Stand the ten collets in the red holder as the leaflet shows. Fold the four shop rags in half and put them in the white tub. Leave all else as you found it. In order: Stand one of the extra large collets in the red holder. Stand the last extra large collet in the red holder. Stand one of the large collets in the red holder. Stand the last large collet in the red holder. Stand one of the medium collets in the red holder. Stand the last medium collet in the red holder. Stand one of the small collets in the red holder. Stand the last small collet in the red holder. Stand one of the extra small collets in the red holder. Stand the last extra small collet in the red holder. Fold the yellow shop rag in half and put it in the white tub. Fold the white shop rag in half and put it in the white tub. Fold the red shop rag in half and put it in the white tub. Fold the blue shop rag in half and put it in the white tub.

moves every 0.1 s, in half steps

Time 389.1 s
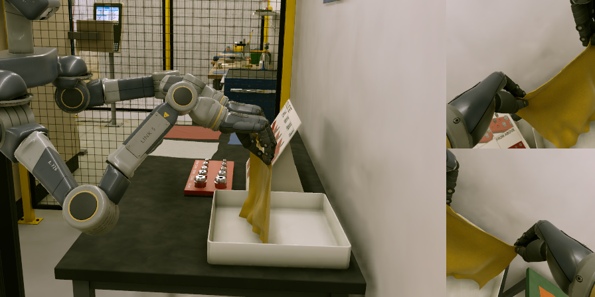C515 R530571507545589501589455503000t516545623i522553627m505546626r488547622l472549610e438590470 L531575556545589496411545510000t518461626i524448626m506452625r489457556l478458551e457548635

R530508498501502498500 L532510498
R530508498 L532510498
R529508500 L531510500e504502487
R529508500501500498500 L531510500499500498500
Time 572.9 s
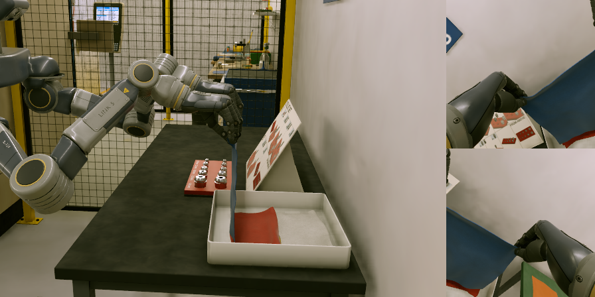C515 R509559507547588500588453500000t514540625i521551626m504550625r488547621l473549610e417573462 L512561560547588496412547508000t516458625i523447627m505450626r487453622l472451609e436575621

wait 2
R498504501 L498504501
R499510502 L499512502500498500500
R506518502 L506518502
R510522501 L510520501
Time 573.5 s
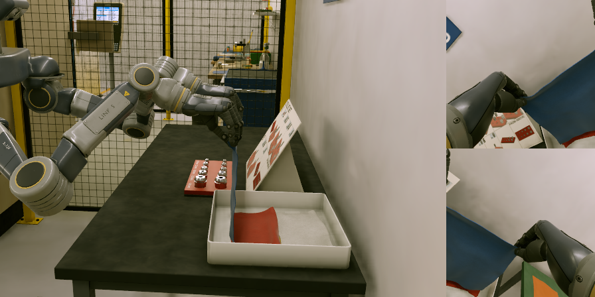C515 R510561507547588500588453500000t514540625i521551626m504550625r488547621l473549610e417575462 L512563560547588496412547507000t516458625i523447627m505450626r487453622l472451609e435577621

R514522502 L516520502
R520516501 L518518501
R523512500e507496506 L521514500501500498500
R523512500 L523510500
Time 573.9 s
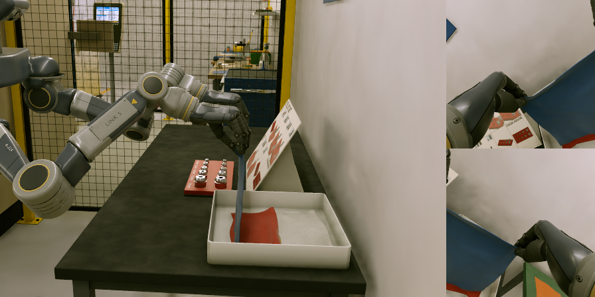C515 R515566507547588500588453500000t514540625i521551626m504550625r488547621l473549610e417576463 L517568560547588496412547507000t516458625i523447627m505450626r487453622l472451609e435578620

R521510500 L522508502
R518508501 L518508501
R515506500 L514506502
R508502500 L510504501
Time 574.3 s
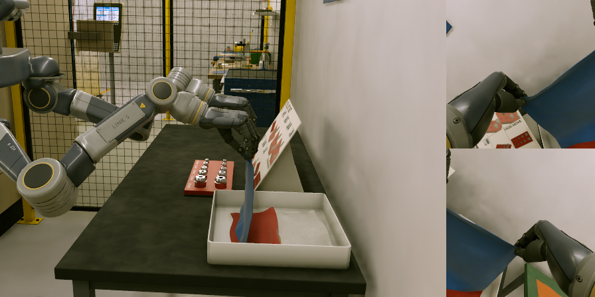C515 R519568507547588500588453500000t514540625i521551626m504550625r488547621l473549610e418576465 L522570560547588496412547507000t516458625i523447627m505450626r487453622l472451609e435578619

R502500501
hold
R498498501
hold
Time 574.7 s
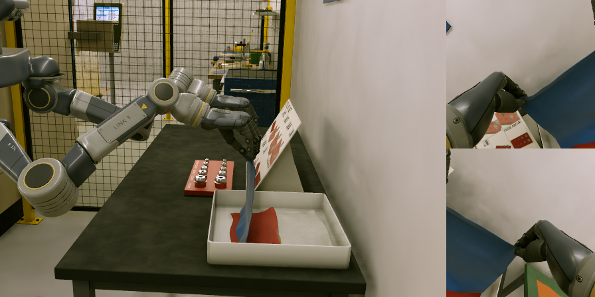C515 R520568507547588500588453500000t514540625i521551626m504550625r488547621l473549610e419576465 L523570560547588496412547507000t516458625i523447627m505450626r487453622l472451609e435578619

hold
hold
hold
hold
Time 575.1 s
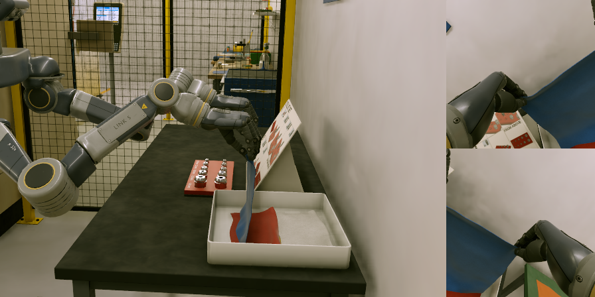C515 R520568507547588500588453500000t514540625i521551626m504550625r488547621l473549610e419576465 L523570560547588496412547507000t516458625i523447627m505450626r487453622l472451609e435578619

hold
hold
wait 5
R499496502 L499498502
R504492501 L502498501
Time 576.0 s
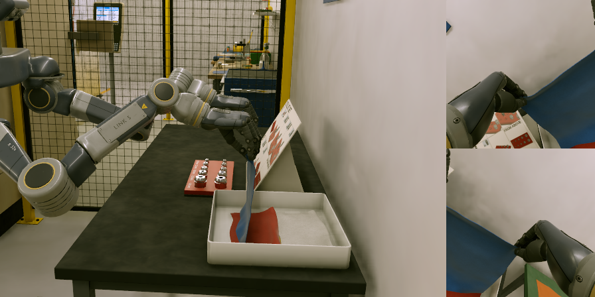C515 R520568507547588500588453500000t514540625i521551626m504550625r488547621l473549610e419576465 L523570560547588496412547507000t516458625i523447627m505450626r487453622l472451609e435578619

R508486502 L504498501
R508484502 L506498502
R508484502 L508498502
R506486500500500500500 L506498502
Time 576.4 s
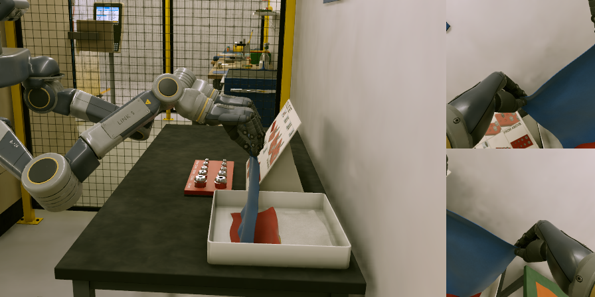C515 R522566507547588500588453500000t514540625i521551626m504550625r488547621l473549610e420573467 L525570560547588496412547507000t516458625i523447627m505450626r487453622l472451609e435577618

R504488499 L504498501
R502492501
L499498502
hold
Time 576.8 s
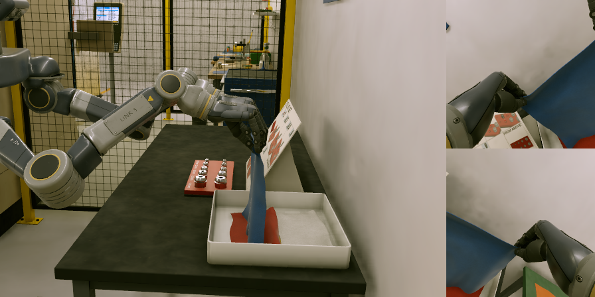C515 R523564507547588500588453500000t514540625i521551626m504550625r488547621l473549610e421572467 L526570560547588496412547507000t516458625i523447627m505450626r487453622l472451609e436577618

R498498501
hold
hold
hold
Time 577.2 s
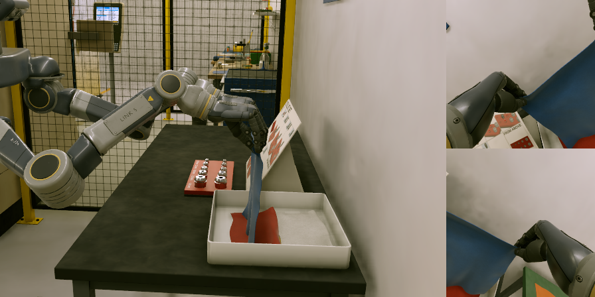C515 R524564507547588500588453500000t514540625i521551626m504550625r488547621l473549610e421572467 L526570560547588496412547507000t516458625i523447627m505450626r487453622l472451609e436577618

hold
hold
hold
hold
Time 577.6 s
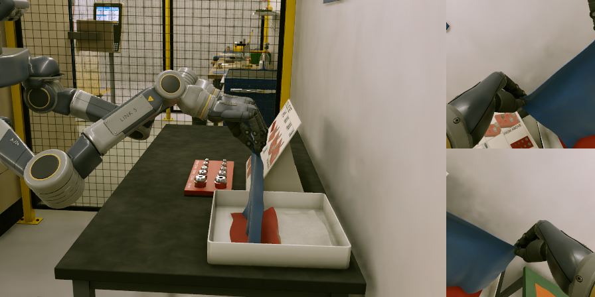C515 R524564507547588500588453500000t514540625i521551626m504550625r488547621l473549610e421572467 L526570560547588496412547507000t516458625i523447627m505450626r487453622l472451609e436577618

hold
hold
hold
hold
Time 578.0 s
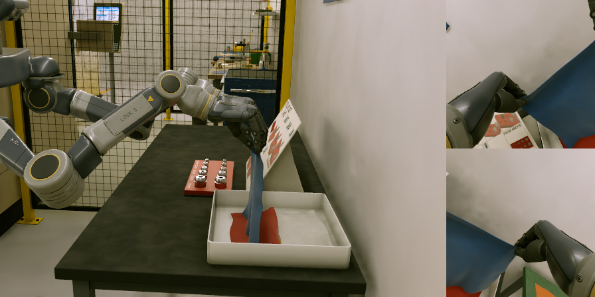C515 R524564507547588500588453500000t514540625i521551626m504550625r488547621l473549610e421572467 L526570560547588496412547507000t516458625i523447627m505450626r487453622l472451609e436577618

hold
hold
hold
hold
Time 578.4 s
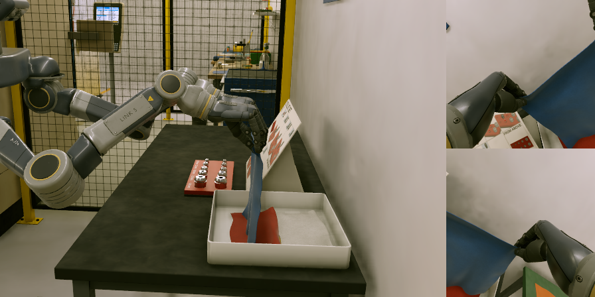C515 R524564507547588500588453500000t514540625i521551626m504550625r488547621l473549610e421572467 L526570560547588496412547507000t516458625i523447627m505450626r487453622l472451609e436577618

hold
hold
hold
hold
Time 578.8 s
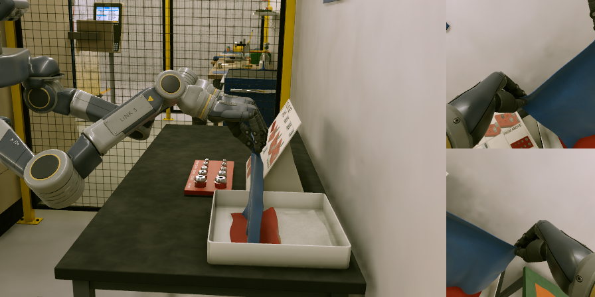C515 R524564507547588500588453500000t514540625i521551626m504550625r488547621l473549610e421572467 L526570560547588496412547507000t516458625i523447627m505450626r487453622l472451609e436577618

hold
hold
R495494503 L496494501
R491492504 L494488500
R484488504 L489480501
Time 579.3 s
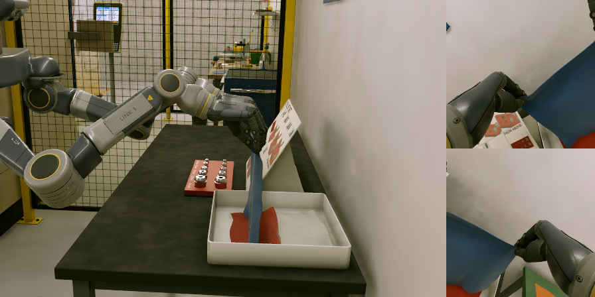C515 R523563507547588500588453500000t514540625i521551626m504550625r488547621l473549610e421572467 L525569560547588496412547507000t516458625i523447627m505450626r487453622l472451609e436576618

R480486505500502500500 L485478500e504486501
R480488505 L484478500500498500500e504484501
R480490505500502500500 L483480502
R478492504 L481482501
